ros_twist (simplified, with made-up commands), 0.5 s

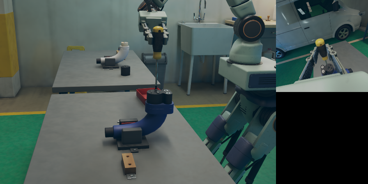R 479 284 337, 7 96 -25, 100 -7 1, 32. Base. Camera 689 1253 476, -15 -94 -30, -99 15 2

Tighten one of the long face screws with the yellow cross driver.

twist: {linear: {x: -0.005, y: -0.002, z: 0.014}, angular: {x: 0.03, y: 0.00, z: -0.28}}
gripper: {position: 0.000}
cmd_vel: {linear: {x: 0.000, y: 0.000}, angular: {z: 0.000}}
